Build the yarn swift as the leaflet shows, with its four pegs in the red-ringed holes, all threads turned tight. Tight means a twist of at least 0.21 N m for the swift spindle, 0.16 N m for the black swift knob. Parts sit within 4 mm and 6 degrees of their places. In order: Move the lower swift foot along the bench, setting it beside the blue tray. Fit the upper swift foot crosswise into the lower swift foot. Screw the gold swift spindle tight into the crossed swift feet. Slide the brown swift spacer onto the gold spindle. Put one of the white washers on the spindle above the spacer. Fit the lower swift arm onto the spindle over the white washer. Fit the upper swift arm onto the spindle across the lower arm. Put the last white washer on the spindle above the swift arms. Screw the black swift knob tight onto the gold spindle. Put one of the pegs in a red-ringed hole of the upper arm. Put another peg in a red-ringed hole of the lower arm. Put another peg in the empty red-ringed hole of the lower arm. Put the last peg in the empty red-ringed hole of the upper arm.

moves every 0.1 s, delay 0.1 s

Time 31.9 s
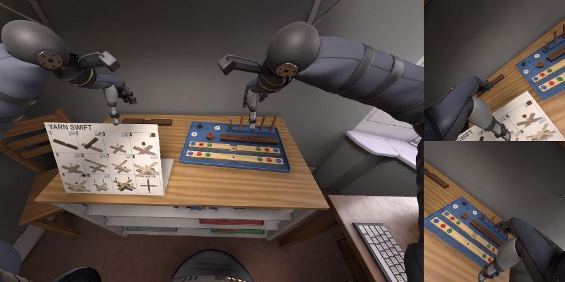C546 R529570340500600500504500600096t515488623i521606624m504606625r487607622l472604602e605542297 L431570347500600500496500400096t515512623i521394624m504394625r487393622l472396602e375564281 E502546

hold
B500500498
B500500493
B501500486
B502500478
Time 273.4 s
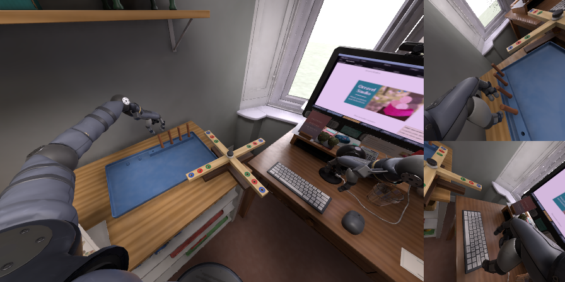C543 R613620321500600500500500600042t515508624i515586625m507544574r490540566l478539559e638552223 L426627402500600500428500431031t515476624i524430626m506430625r490460566l478461559e395581310 E517543

hold
hold
hold
L500499500e497491500
Le495485500
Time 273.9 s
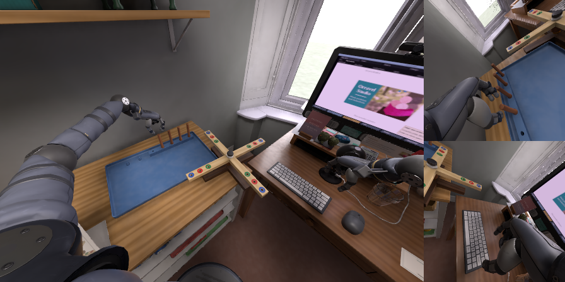C543 R613620321500600500500500600042t515508624i515586625m507544574r490540566l478539559e638552223 L426627401500600500428500431031t515476624i524430626m506430625r490460566l478461559e394581309 E517543

Le495484499
Le497486501
Le498485502
Le498487500
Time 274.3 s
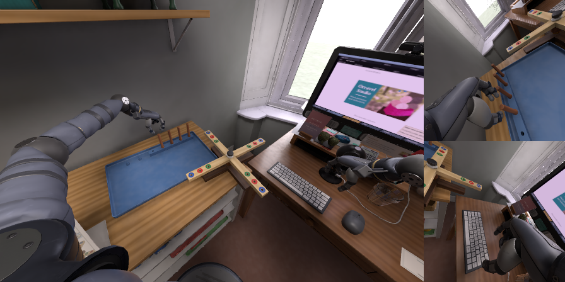C543 R613620321500600500500500600042t515508624i515586625m507544574r490540566l478539559e638552223 L426627401500600500427500431031t515476624i524430626m506430625r490460566l478461559e392574310 E517543

Le499488502
Le499487500
L500500500e500486502
Le501488503
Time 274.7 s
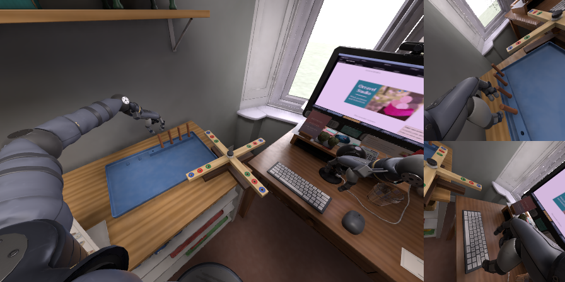C543 R613620321500600500500500600042t515508624i515586625m507544574r490540566l478539559e638552223 L426627401500600500428500431031t515476624i524430626m506430625r490460566l478461559e392568310 E517543

Le501489502
hold
hold
hold
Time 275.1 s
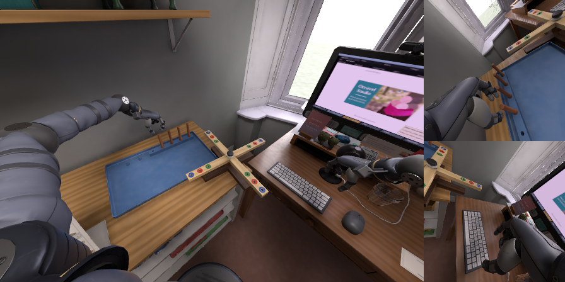C543 R613620321500600500500500600042t515508624i515586625m507544574r490540566l478539559e638552223 L426627402500600500428500431031t515476624i524430626m506430625r490460566l478461559e392564311 E517543

L500510499
L499521498500499500500
L499529499
L500529500
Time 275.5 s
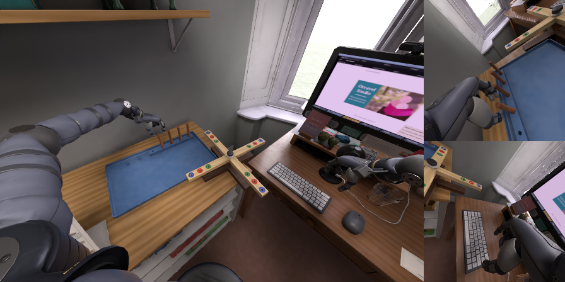C543 R613620321500600500500500600042t515508624i515586625m507544574r490540566l478539559e638552223 L425632401500600500428500430031t515476624i524430626m506430625r490460566l478461559e392566311 E517543

L501523500
L499515500
L500507499
hold
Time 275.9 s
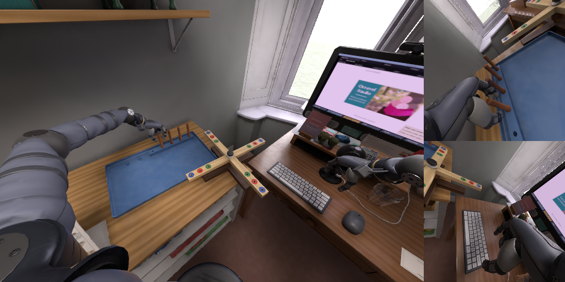C543 R613620321500600500500500600042t515508624i515586625m507544574r490540566l478539559e638552223 L425642401500600500428500430031t515476624i524430626m506430625r490460566l478461559e394570312 E517543

L500500500
hold
Lt500494500i500506500m500505500
hold
Li500506500m500505500
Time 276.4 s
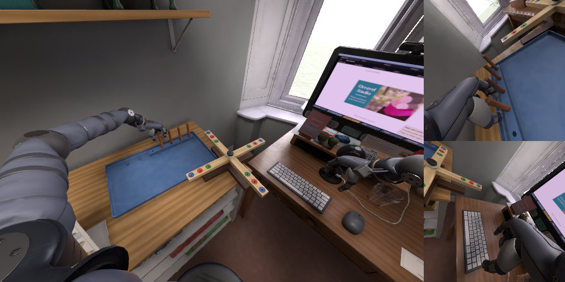C543 R613620321500600500500500600042t515508624i515586625m507544574r490540566l478539559e638552223 L425642401500600500428500430026t515474624i524433626m506433625r490460566l478461559e394571312 E517543

Lt500496500i500506500m500505500
Lt500496500i500506500m500505500
Lt500496500i500506500m500505500
Lt500496500i500507500m500505500
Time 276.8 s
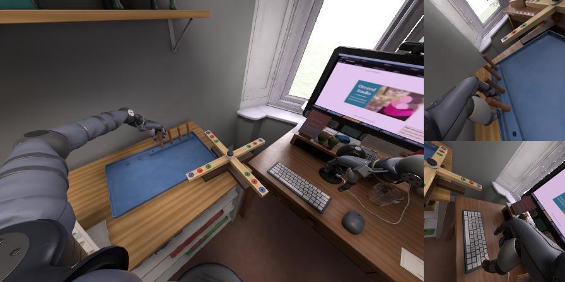C543 R613620321500600500500500600042t515508624i515586625m507544574r490540566l478539559e638552223 L425642401500600500428500430014t515468624i524440626m506439625r490460566l478461559e394571312 E517543

Lt500496500i500507500m500505500
Lt500501500i500502499m500506500
Lt501494498i499504498m500502498
L500500500t501486495i498506497m499504497r500499498l501500498
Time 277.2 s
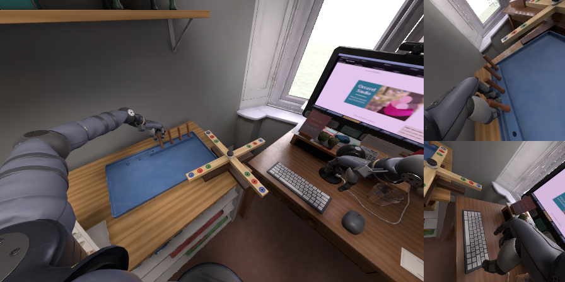C543 R613620321500600500500500600042t515508624i515586625m507544574r490540566l478539559e638552223 L425642401500600500428500430009t515468625i524445626m507444626r490460566l478461559e394571312 E517543

Lt502480493i498507497m499505496r500500497
Lt501486496i499506498m500505498l501500497
Li499507498r500500497
L500498500m500506497r500500497l501500498
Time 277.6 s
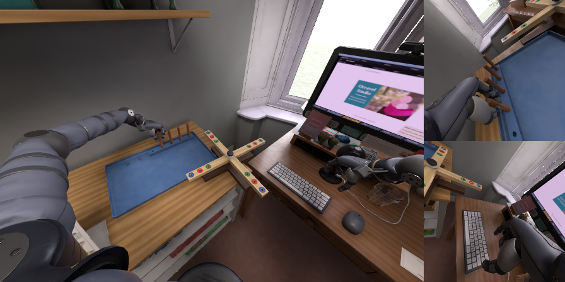C543 R613620321500600500500500600042t515508624i515586625m507544574r490540566l478539559e638552223 L425642401500600500428500430006t515465624i524445626m506442625r490460563l479461557e394571312 E517543

L500494500t501487496m499507497r500500497l501500498
L500490500t502486495i498507497r500500497l500500498e498493499
L500487500l500500498e498490499
L500486499i498507497r500499497l500500498
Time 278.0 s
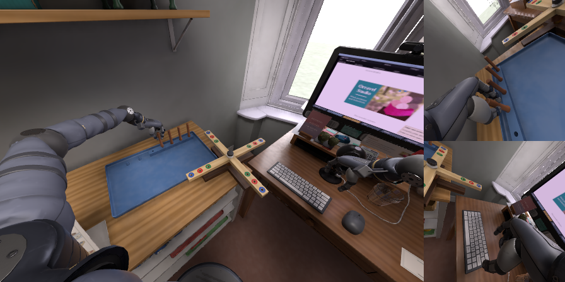C543 R613620321500600500500500600042t515508624i515586625m507544574r490540566l478539559e638552223 L425639401500600500428500430006t515465624i524445626m506443625r490460560l479461554e394569312 E517543

L500487499t502486495m500508496l500499498
L499491500i498508497
Lt501485495r500499499l500499499
Ll500499499
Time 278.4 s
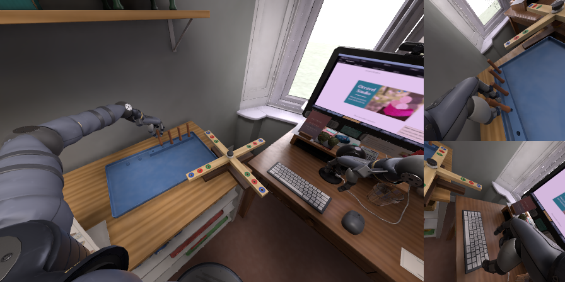C543 R613620321500600500500500600042t515508624i515586625m507544574r490540566l478539559e638552223 L425634401500600500428500430005t515464624i524445625m506443625r490459557l479460552e393567311 E517543

hold
Lt501484494r499499499l500499499
Li497509496
Lm500509496r499499499
Lt502483494r500499499
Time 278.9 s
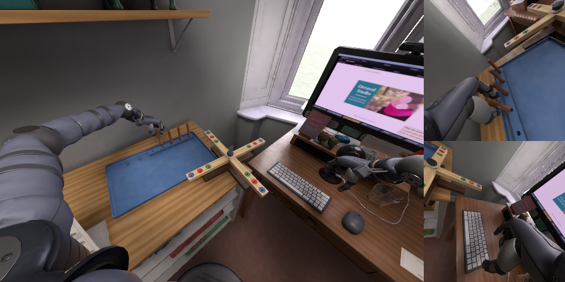C543 R613620321500600500500500600042t515508624i515586625m507544574r490540566l478539559e638552223 L425634401500600500428500430005t515464624i524445625m506443625r490458556l478458551e393567311 E517543

hold
L503495498t501487496i498507498m500507497
L506486496t501489496i499506498m500506497
L515480491t501491497i499505498m500505498
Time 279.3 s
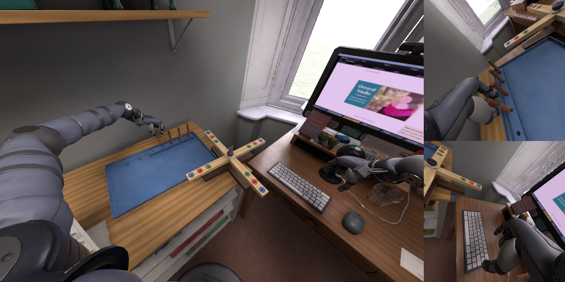C543 R613620321500600500500500600042t515508624i515586625m507544574r490540566l478539559e638552223 L426634401500600500428500430006t515464624i524445625m506442625r490457556l478458551e392566311 E517543

L528478484500501500500t501492498i499505498m500504498
L538480478t501493498i499504499
L544484475
Re500500499 L546489474t500494499i499503499m500503499r500500501l501500501e497489497
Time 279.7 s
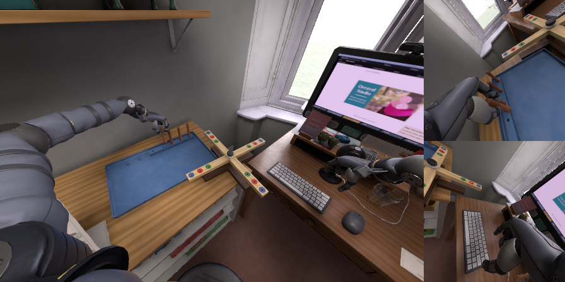C543 R613620321500600500500500600042t515508624i515586625m507544574r490540566l478539559e638552223 L437625395500600500428500431007t515465624i524445625m506442625r490457556l478458551e389562308 E517543

L547490474500501499500e500490500
L547491473r500500502e503492503
L547492473t501494498l500501501e506493506
L547493473500501500500e509494509
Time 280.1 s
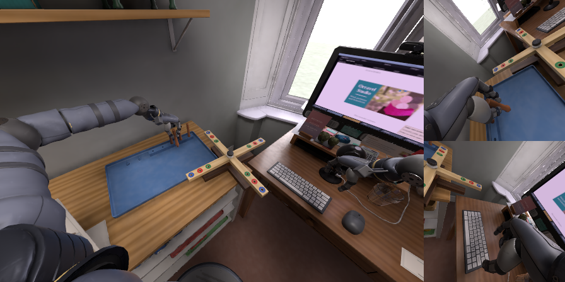C543 R613620321500600500500500600042t515508624i515586625m507544574r490540566l478539559e638552223 L456620383500600500427500432007t515465625i524445626m506442625r490457557l479458552e388558307 E517543

L547493473e512493511
L547493474
L547494474499501499500r500501501l501500501
L548494473t501495499
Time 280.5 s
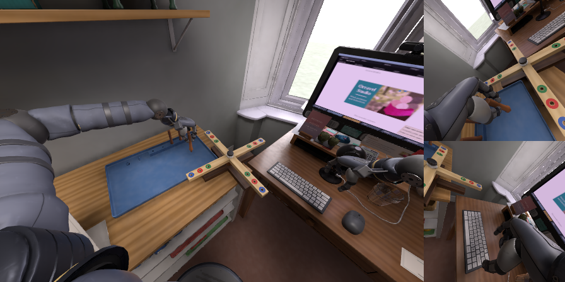C543 R613620321500600500500500600042t515508624i515586625m507544574r490540566l478539559e638552223 L477617372500600501426500432007t515465624i524445626m506442625r490457558l478459552e393555312 E517543

L547495473
L547494473e526493518
L547495473500501500500e531492519
L547495473e535494519
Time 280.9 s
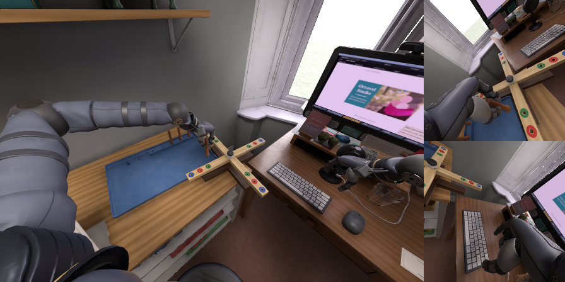C543 R613620321500600500500500600042t515508624i515586625m507544574r490540566l478539559e638552223 L497615360501600500426501433007t515466624i524445626m506442625r490458559l479459553e403553319 E517543

L547496473e537495518
L547496473e540497517
L547496474500501499500e543497515
L547498473e545498513
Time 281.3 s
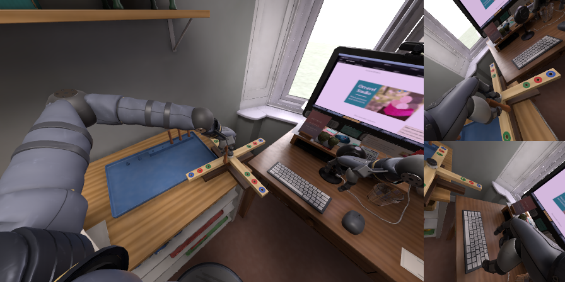C543 R613620321500600500500500600042t515508624i515586625m507544574r490540566l478539559e638552223 L518613349501600500425501434007t515466624i524445626m506442625r490458559l479459553e419551327 E517543

L547500473e547500511
L545503475e547502508
L540508477501501500500e544504505
L530513482
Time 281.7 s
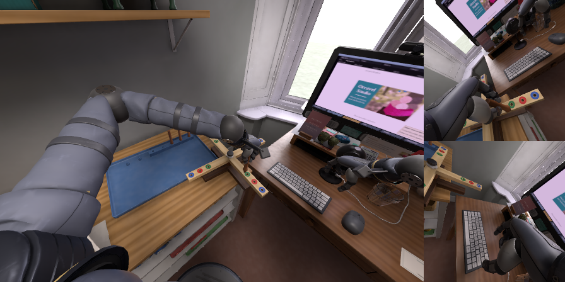C543 R613620321500600500500500600042t515508624i515586625m507544574r490540566l478539559e637552223 L538613337501600500425501434007t515466624i524445626m506442625r490458559l479459553e439551332 E517543

L518516489
L507513496
L501506499
L500501500
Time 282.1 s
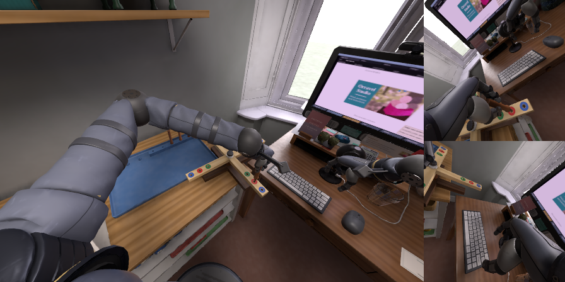C543 R613620321500600500500500600042t515508624i515586625m507544574r490540566l478539559e637552223 L547619332501600501424501435007t515466624i524445626m506442625r490458559l479459553e450554333 E517543

hold
hold
hold
hold
